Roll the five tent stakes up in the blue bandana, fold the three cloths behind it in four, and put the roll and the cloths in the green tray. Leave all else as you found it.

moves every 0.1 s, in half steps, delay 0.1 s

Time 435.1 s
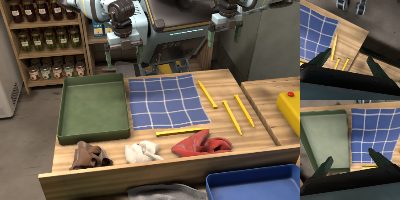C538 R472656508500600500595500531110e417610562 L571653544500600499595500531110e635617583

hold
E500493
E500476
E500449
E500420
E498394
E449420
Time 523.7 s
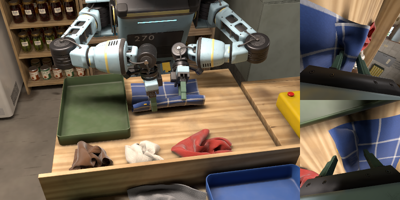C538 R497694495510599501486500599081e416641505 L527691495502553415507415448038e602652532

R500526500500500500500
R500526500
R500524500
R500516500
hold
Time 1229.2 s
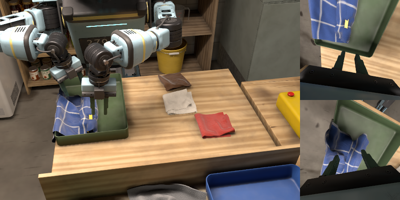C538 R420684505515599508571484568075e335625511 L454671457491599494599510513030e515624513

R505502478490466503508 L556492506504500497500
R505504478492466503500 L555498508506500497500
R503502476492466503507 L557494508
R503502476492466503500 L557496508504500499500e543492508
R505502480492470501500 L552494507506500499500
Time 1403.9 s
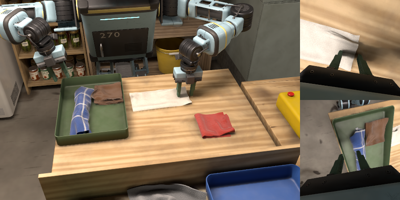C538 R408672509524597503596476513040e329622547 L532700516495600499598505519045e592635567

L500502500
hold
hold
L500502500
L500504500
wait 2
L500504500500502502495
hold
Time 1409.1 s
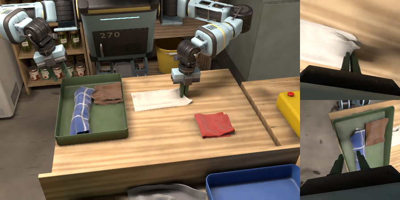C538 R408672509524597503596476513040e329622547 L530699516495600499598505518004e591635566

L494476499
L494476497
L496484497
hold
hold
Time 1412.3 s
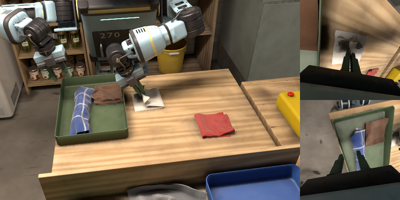C538 R408671509524597503596476513040e329622547 L487691508543590508589457517004e534622530

L494506499
L490514499
L488518498
L488516498
L492508499
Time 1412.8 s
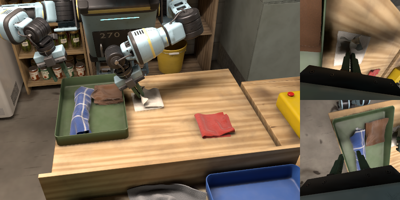C538 R408672509524597503596476513040e329622547 L485694508543590508589457517004e531624529

hold
L500500500
hold
L500500500500500500510
L498498498500500500505
L496496497500500500503
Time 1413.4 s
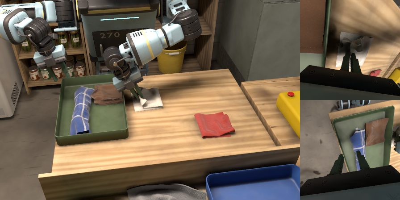C538 R408672509524597503596476513040e329622547 L484694508543590508589457517013e531625529

L494496499
L492494499500500500508
L490492499
L488490498500500500503
L488486498
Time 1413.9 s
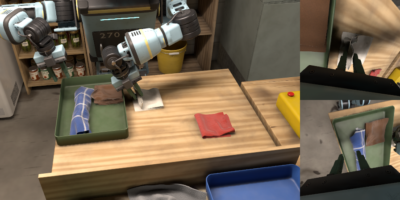C538 R408672509524597503596476513040e329622547 L482693507543590508589457517022e528624529

L490484499
L488480498500500502500
L488476498499500506504
L490474499499500510500
L496474499499500510505
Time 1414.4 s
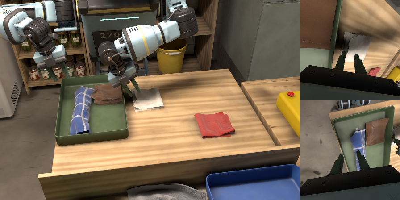C538 R408672509524597503596476513040e329622547 L479687507540591507590459517026e528621529

L504472501498500514500e531478508
L512474504498500516505
L519474507496500518500
L523474507496500518504
L523476507498500518500
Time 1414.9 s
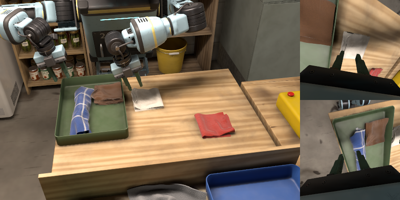C538 R408672509524597503596476513040e329622547 L481681508528596505594471517035e537618531

L521478507498500518500
L514486504
hold
hold
L498500500
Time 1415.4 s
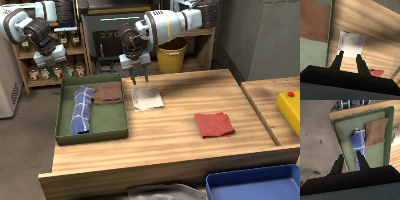C538 R408672509524597503596476513040e329622547 L485676509517599503597483518039e548616535

L504502501500500502504
L520514505499500510500
L535528507498500518506
L546534506497500520500
L547534508497500522504
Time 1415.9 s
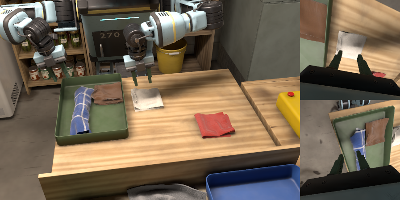C538 R408672509524597503596476513040e329622547 L489679510510599502598489518046e555619537

L541536508497498522500
L536536505495498520500
L528538504496500512500e543524528
L520540503e522514515
L512540502
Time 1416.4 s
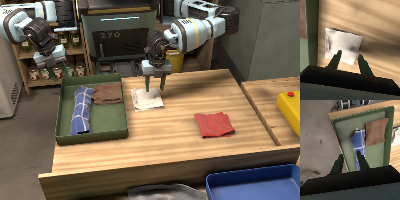C538 R408671509524597503596476513040e329622547 L500690512493600498598507518050e573629547

L506538501
L504530501
L504522501
L502516500
L500512500
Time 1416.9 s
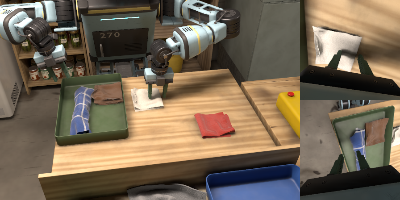C538 R408672509524597503596476513040e329622547 L502699512493600498598507518050e574633547

L500508500
hold
L500500500
hold
hold
L500502500
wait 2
L498504500502500500495
L498504500502500500491
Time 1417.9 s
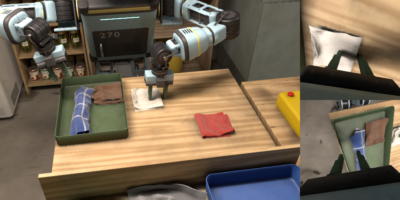C538 R408672509524597503596476513040e329622547 L502700512493600498598507518050e574633547

L496502499500500502500
L494502499500500502495
hold
L496504499500500500495
hold
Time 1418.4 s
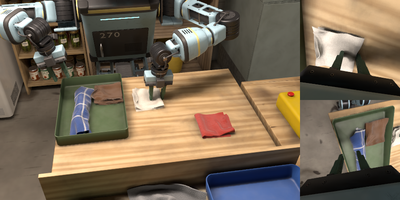C538 R408672509524597503596476513040e329622547 L501700512493600499598507518037e573633546

L498504500500500500496
L498504500
L498504500500500500495
L498504500
L498504500500500498496
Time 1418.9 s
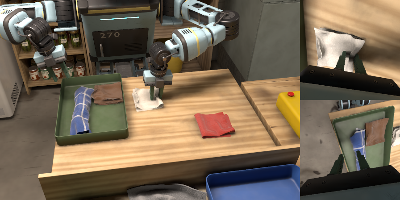C538 R408672509524597503596476513040e329622547 L500700511492600498598508518024e573634546

hold
L498504500502500500494
L498504500
L496504499500500500495
hold
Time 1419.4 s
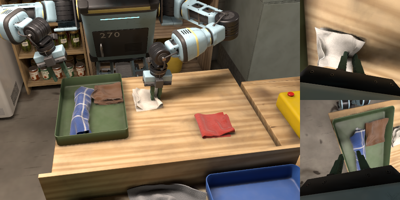C538 R408672509524597503596476513040e329622547 L500700511493600499598507518014e572634545

L496506499500500500493
L496506499
L496506499500500500494
L494506499500500500494
L494506499502500500494
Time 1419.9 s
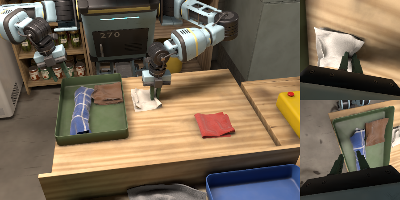C538 R408672509524597503596476513040e329622547 L499700511493600498598508518012e572634545

hold
hold
hold
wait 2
L500492500
L502478500
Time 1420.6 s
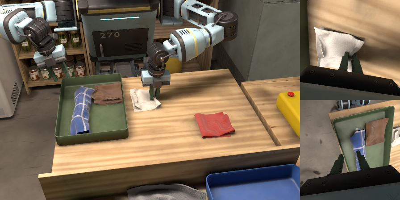C538 R408672509524597503596476513040e329622547 L499699511493600499598507518011e571633545

L502470500
L502470500498500498495
L502482500500500498495
L500494500500500500500
hold
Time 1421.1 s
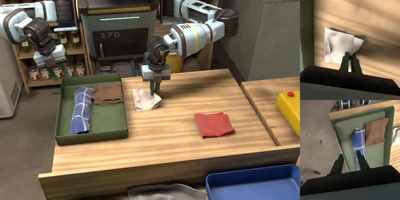C538 R408672509524597503596476513040e329622547 L499694511493600499598507518009e572631545

hold
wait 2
L500478498500498502500e500484502
L501458496e501474504
L501450496498498502500e505474507
L503452496498498502500e505478507
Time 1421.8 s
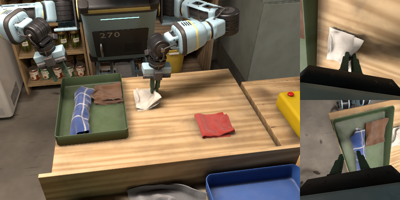C538 R408671509524597503596476513040e329621547 L499689511492600498598508519009e572628546

L503452496499500504500e505478507
L499450492499498504500
L496450487498492502500
L494452485496488499500
L492450483494486499500
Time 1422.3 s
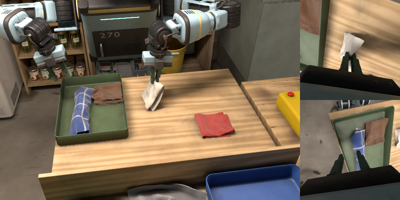C538 R408671509524597503596476513040e329622547 L499676509490599496597511522009e573622547

L493452481496484501500
L493450479496484501500
L492454481496486499500
L493472489496490499500
L499490496
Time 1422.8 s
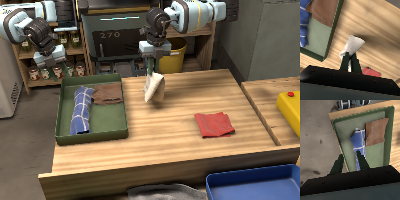C538 R408672509524597503596476513040e329622547 L497661504491599490593512535009e569615546

hold
hold
hold
hold
hold
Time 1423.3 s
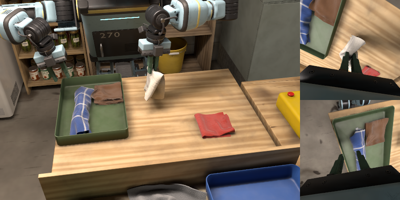C538 R408672509524597503596476513040e329622547 L497661503490599489592513536009e569615546

hold
hold
L486498486500486500500
L470494472498472502500e468482484
L464490467496466501500
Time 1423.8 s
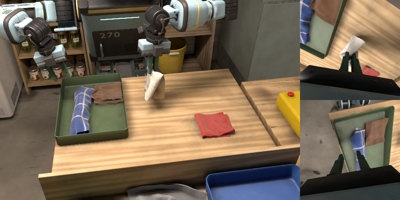C538 R408671509524597503596476513040e329622547 L495661502491599489589513543009e565613544

L466490467496464499500
L466492467496464499500
L466492465496466501500
L466490467496466501500
L466492467496466501500
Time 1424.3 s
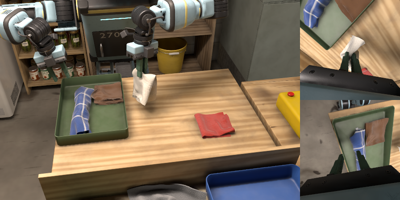C538 R408672509524597503596476513040e329622547 L485658492495598483571516569009e554610539

L466492467496464501500
L468494467496466501500
L466498467496468501500
L466502469496470503500e455492490
L466504469495472505500
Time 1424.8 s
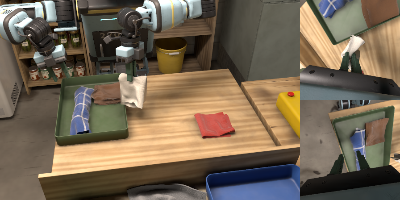C538 R408672509524597503596476513040e329622547 L476657483500598479545519587009e541608535

L466502469497472506500
L464504469497472504500
L464506467497472504500
L464506467496470503500
L466506467495470505500
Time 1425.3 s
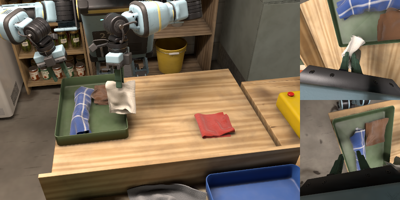C538 R408672509524597503596476513040e329622547 L468657475501597477522523595009e530609533

L468508469495472505500
L470512470497474504500
L473518472497478504500
L477524475497484504500
L481530477496486503500
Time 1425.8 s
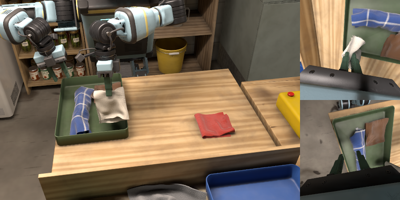C538 R408672509524597503596476513040e329622547 L458661466504597474495526596008e514614531

L485530480496488503500
L492520487
hold
L500500500500498500500
hold
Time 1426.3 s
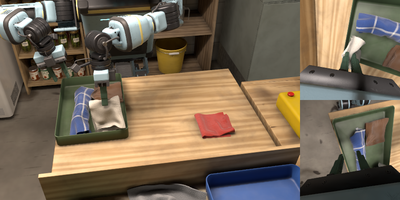C538 R408672509524597503596476513040e329622547 L456666463504596472488528595008e510617530

L500500500500500500500
hold
hold
hold
hold
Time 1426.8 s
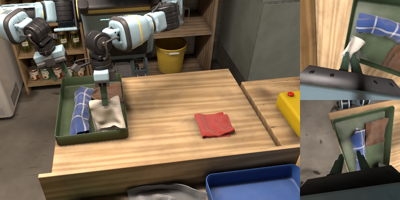C538 R408672509524597503596476513040e329622547 L456666463504596473487528595008e510617530

hold
hold
hold
hold
hold
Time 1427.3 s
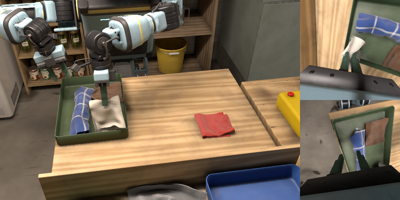C538 R408672509524597503596476513040e329622547 L456666463504596473487528595008e510617530

hold
L502500502500502500500
L505502509500508498500e510490499
L506504517501516496500
L507504521501520494500
L507506521501520494500
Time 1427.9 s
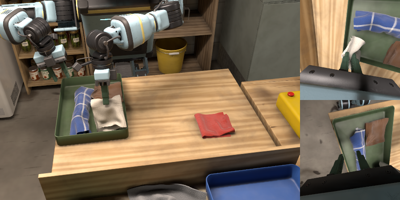C538 R408672509524597503596476513040e329622547 L457667466504596472498528596008e514615530

L506510517501520494500
L504514515501520494500
L502516514499520494500
L498516516499518496500
L493514519498510498500
